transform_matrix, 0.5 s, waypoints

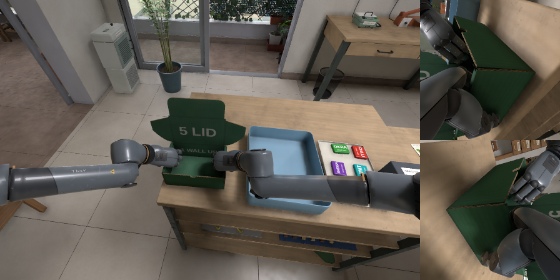R 551 -59 816, 58 -13 -80, 13 99 -7, 5, tips 17 40 122, 25 61 124, 6 61 124, -14 61 121. L 570 153 816, 60 4 -80, 3 100 8, 5, tips 17 -37 123, 24 -58 124, 6 -59 124, -14 -59 121. Base. Head 0 49. Camera 128 0 1437, 66 0 -75, 0 -100 0
right matrix: -0.805 0.128 0.579 0.551 0.063 0.989 -0.130 -0.059 -0.589 -0.068 -0.805 0.816; gripper: 0.005; thumb: 0.017 0.040 0.122; index: 0.025 0.061 0.124; middle: 0.006 0.061 0.124; ring: -0.014 0.061 0.121
left matrix: -0.803 0.032 0.595 0.570 0.071 0.997 0.042 0.153 -0.592 0.076 -0.803 0.816; gripper: 0.005; thumb: 0.017 -0.037 0.123; index: 0.024 -0.058 0.124; middle: 0.006 -0.059 0.124; ring: -0.014 -0.059 0.121
base: 0.000 0.000 0.000
head: 0.000 0.850

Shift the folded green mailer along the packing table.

right matrix: -0.831 0.127 0.542 0.548 0.074 0.990 -0.118 -0.058 -0.552 -0.058 -0.832 0.837; gripper: 0.006; thumb: 0.017 0.039 0.122; index: 0.025 0.062 0.123; middle: 0.006 0.062 0.123; ring: -0.014 0.062 0.122
left matrix: -0.806 0.030 0.592 0.570 0.070 0.997 0.045 0.153 -0.588 0.078 -0.805 0.810; gripper: 0.013; thumb: 0.017 -0.033 0.123; index: 0.025 -0.063 0.124; middle: 0.006 -0.063 0.124; ring: -0.014 -0.062 0.121
